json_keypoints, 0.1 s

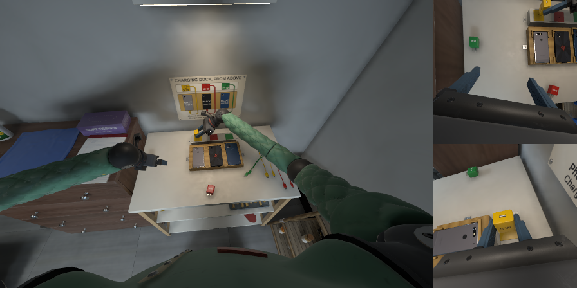R 841 43 878, 1 77 -64, 100 -1 0, 38. L 567 240 1001, 46 -12 -88, -26 -97 0, 102. Base. Head -6 50. Camera 141 -4 1610, 63 -7 -77, -10 -99 0
{"right": {"points": [840.1, -49.2, 955.5, 812.1, 43.0, 878.4, 869.6, 42.3, 878.2]}, "left": {"points": [512.4, 255.0, 1106.6, 551.2, 181.6, 1000.8, 583.1, 298.9, 1000.9]}, "base": [0.0, 0.0, 0.000], "head": [-0.105, 0.872]}

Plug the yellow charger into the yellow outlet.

{"right": {"points": [839.8, -49.2, 954.6, 816.8, 42.9, 877.3, 864.3, 42.4, 877.2]}, "left": {"points": [512.0, 254.7, 1106.9, 550.8, 181.2, 1001.1, 582.7, 298.6, 1001.2]}, "base": [0.1, 0.1, 0.000]}
